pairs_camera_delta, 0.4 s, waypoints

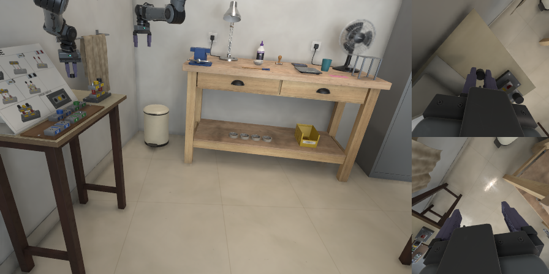R -428 -625 1735, -7 90 42, 68 -26 68, 94. L -691 -325 1323, -18 80 58, 86 -16 48, 21. Base. Camera 1210, 7 -90 -42

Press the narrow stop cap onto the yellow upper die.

R: position x=+0 y=+0 z=+0 | L: position x=+79 y=+9 z=-34 rotation rx=-1.3 ry=+15.5 rz=+6.9 grip=-21 | base forward=+0 left=+0 turn_left=+0.0
